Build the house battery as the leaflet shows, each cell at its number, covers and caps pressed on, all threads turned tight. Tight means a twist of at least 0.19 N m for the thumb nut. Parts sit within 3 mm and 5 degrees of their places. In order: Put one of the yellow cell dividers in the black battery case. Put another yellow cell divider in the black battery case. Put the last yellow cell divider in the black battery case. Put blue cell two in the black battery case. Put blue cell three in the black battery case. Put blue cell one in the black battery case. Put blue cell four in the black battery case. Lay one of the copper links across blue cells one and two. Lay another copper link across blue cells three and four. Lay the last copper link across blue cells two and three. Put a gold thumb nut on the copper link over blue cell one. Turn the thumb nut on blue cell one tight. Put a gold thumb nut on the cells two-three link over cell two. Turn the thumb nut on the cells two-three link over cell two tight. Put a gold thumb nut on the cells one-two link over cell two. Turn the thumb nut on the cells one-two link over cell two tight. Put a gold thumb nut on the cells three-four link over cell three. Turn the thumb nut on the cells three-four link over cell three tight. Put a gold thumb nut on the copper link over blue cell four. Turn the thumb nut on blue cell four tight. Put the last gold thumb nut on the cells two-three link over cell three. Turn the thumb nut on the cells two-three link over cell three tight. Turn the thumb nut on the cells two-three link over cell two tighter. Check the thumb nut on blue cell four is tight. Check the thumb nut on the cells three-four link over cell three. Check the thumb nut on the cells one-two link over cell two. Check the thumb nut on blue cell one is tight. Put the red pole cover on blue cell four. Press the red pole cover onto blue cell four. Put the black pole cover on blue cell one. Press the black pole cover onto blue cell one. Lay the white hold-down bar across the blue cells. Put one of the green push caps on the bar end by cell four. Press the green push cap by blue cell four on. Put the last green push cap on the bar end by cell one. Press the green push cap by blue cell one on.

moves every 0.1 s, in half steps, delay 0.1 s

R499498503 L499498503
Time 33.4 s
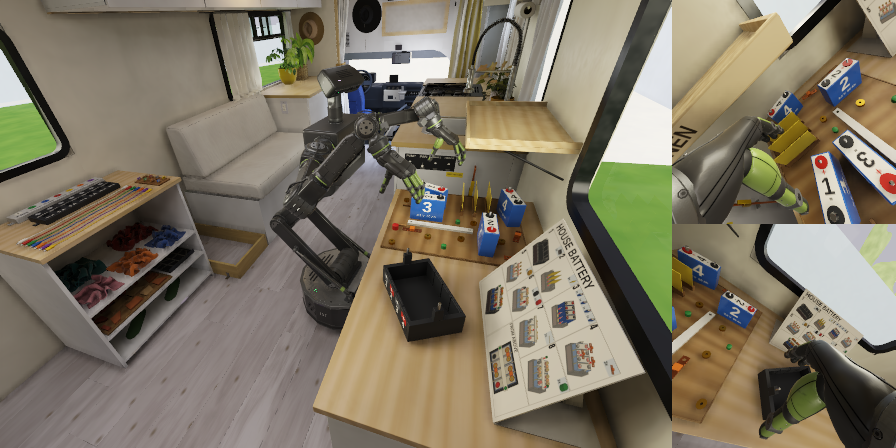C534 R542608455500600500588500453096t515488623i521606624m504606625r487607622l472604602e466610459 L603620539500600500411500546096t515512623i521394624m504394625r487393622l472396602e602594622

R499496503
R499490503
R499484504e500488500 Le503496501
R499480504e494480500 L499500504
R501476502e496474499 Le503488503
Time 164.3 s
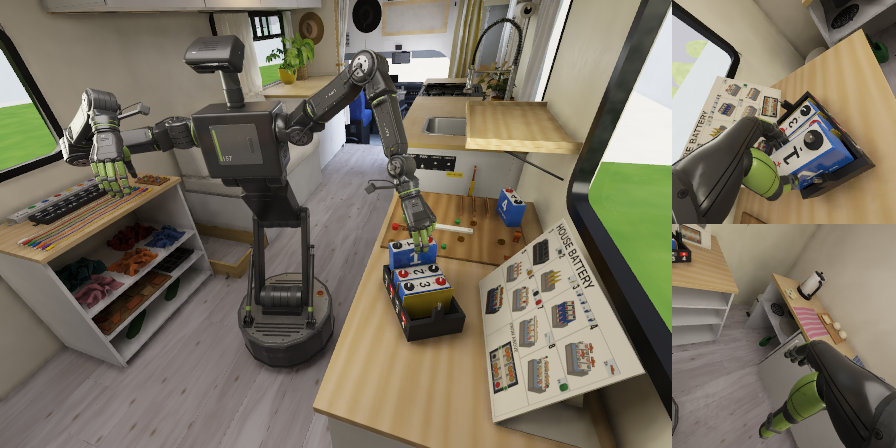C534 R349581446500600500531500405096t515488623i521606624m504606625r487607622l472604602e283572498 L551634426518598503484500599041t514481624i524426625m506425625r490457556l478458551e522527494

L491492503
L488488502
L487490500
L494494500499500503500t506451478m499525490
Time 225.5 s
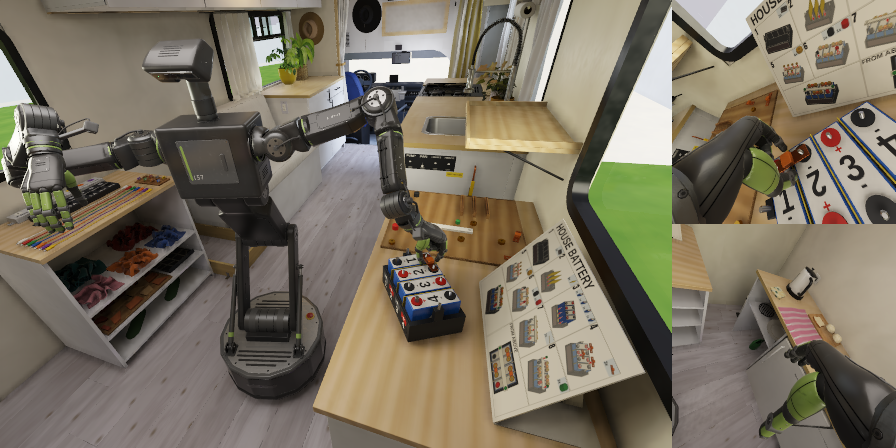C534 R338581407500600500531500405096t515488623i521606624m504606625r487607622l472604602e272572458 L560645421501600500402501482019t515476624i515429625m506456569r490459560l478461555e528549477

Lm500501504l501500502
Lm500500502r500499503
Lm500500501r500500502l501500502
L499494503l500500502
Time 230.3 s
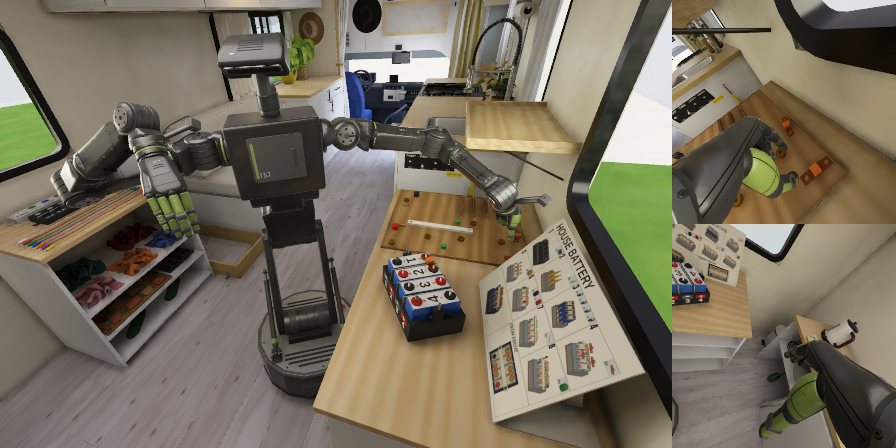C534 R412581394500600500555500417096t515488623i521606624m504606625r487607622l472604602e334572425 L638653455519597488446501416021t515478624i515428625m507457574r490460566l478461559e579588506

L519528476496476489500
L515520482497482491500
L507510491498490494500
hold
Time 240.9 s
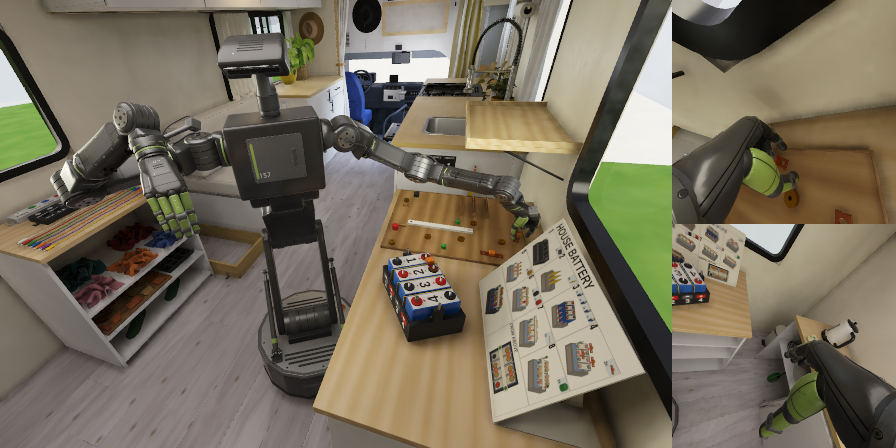C534 R412581394500600500555500417096t515488623i521606624m504606625r487607622l472604602e334572425 L651662466499600504402500481021t515478624i515427625m507457574r490460566l478461560e569613511

L507502519511532500500
L507502519513532500500
L507502519513532500500
L507502519510532498500
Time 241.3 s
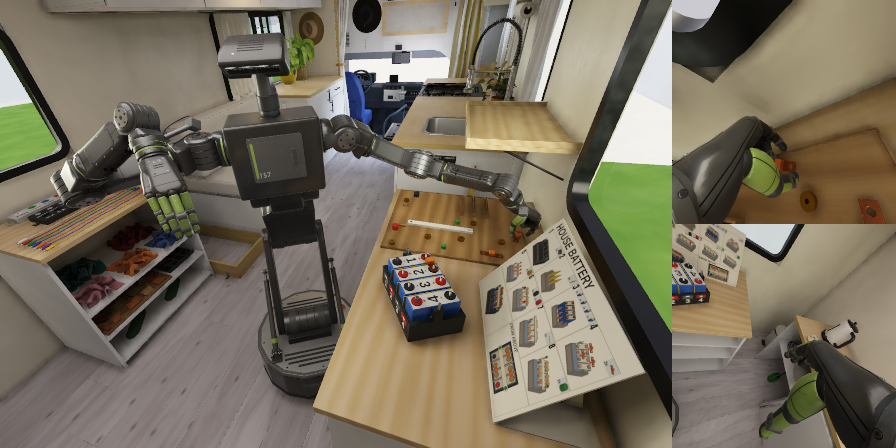C534 R412581394500600500555500417096t515488623i521606624m504606625r487607622l472604602e334572425 L653664471500599513400500505021t515478624i515427625m507457574r490460566l478461560e569611515

L507502519510532498500
L506502521512532498500
L508502521511532496500
L505502519511532494500
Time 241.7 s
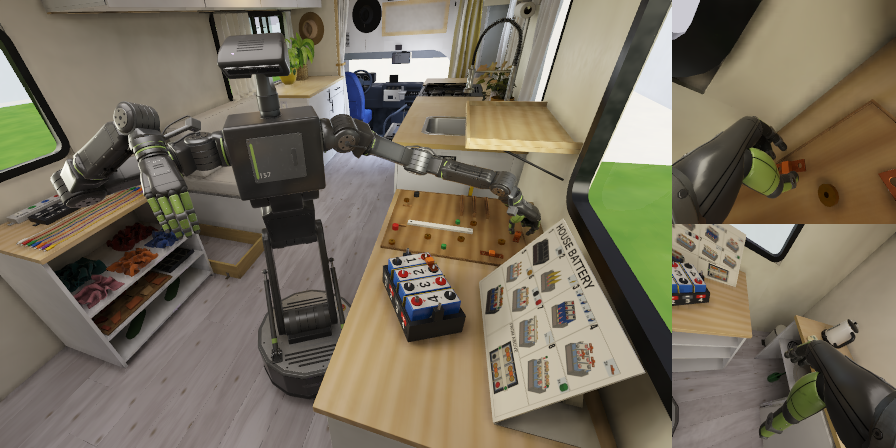C534 R412581394500600500555500417096t515488623i521606624m504606625r487607622l472604602e334572425 L655665475505598521404499529021t515478624i515427625m507457574r490460566l478461560e569609519

L505502519511530494500
L505504519509530497500
L504502518507526495500
L503500514507522495500
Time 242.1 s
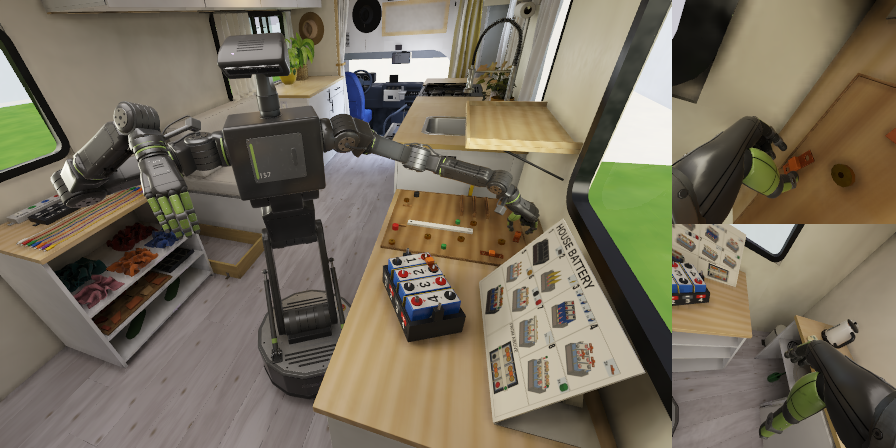C534 R412581394500600500555500417096t515488623i521606624m504606625r487607622l472604602e334572425 L657666479513596526412499548021t515478624i515427625m507457574r490460566l478461560e569608522

hold
L499496503
hold
hold
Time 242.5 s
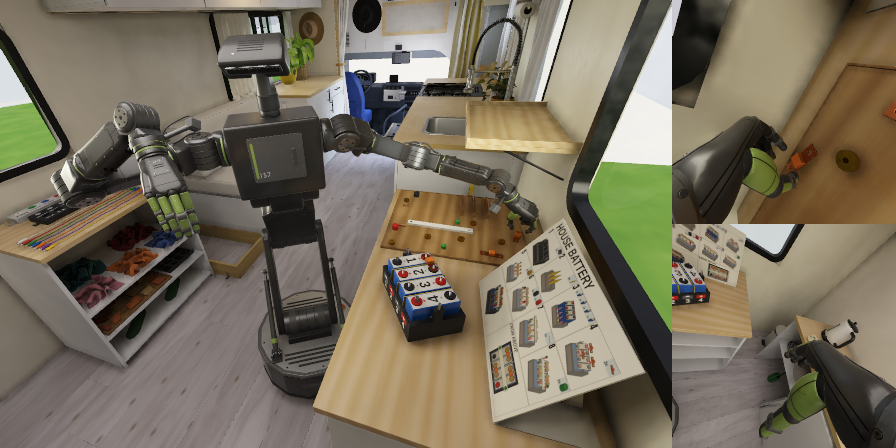C534 R412581394500600500555500417096t515488623i521606624m504606625r487607622l472604602e334572425 L658666481517595527417499556021t515478624i515427625m507457574r490460566l478461560e568607524

L498510501500502500500
L498522501
L498522501
L498516501
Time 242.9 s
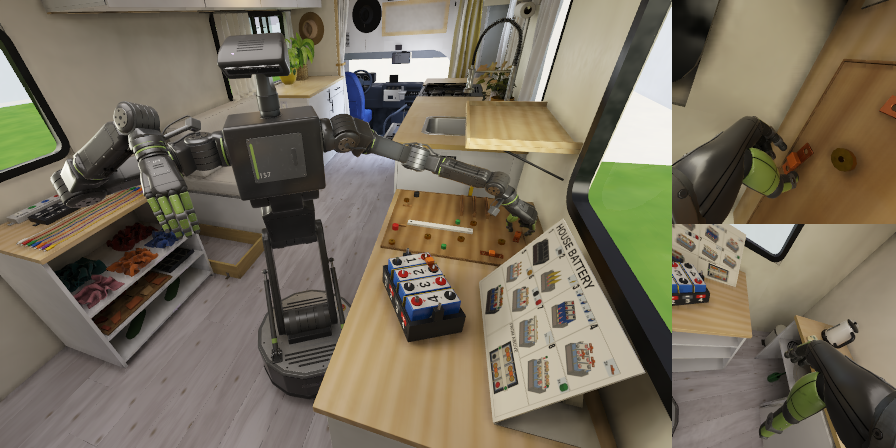C534 R412581394500600500555500417096t515488623i521606624m504606625r487607622l472604602e334572425 L658670481517595527418499557021t515478624i515427625m507457574r490460566l478461560e568608523

L499508503
L499504503
hold
hold
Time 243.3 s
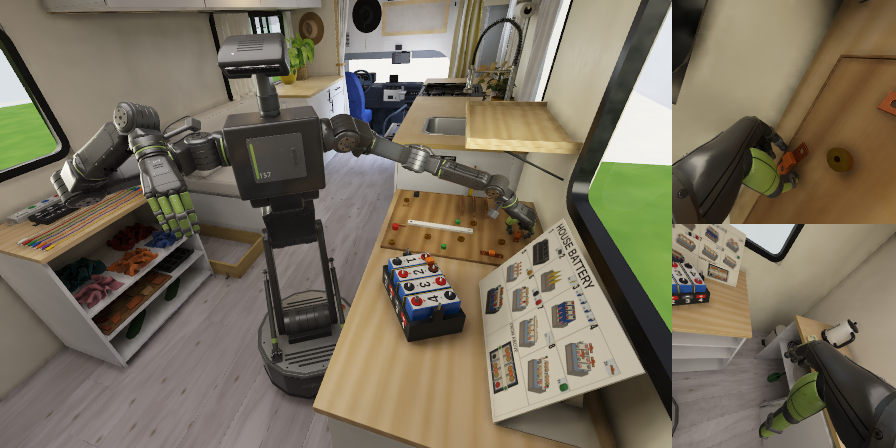C534 R411581394500600500555500417096t515488623i521606624m504606625r487607622l472604602e334572425 L658672481517595527418499557021t515478624i515428625m507457574r490460566l478461560e568609522

Lt500496500i500505500
hold
Lt500496500i500506500
Lt500496500i500506500
Lt500496500i501506500
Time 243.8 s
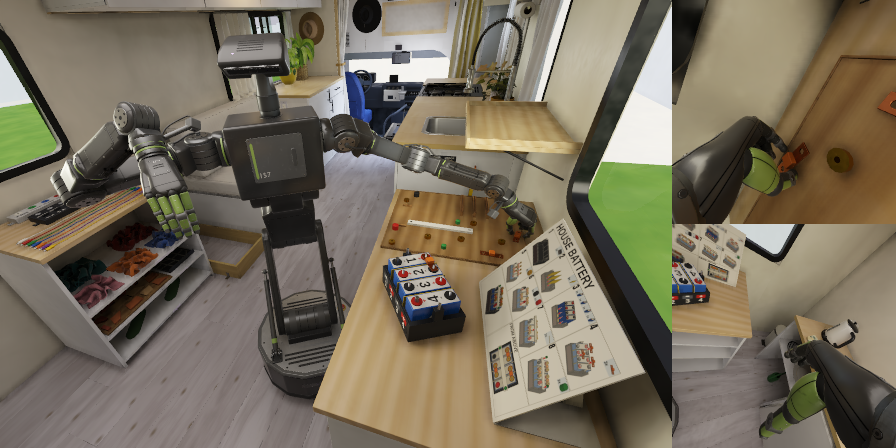C534 R411581394500600500555500417096t515488623i521606624m504606625r487607622l472604602e334572425 L658672481518595527418499557015t515474624i515431626m507457574r490460566l478461560e568609522

Lt500496500i501502499
Lt500496500
Lt499496500i500501499
Lt500496500i500501500
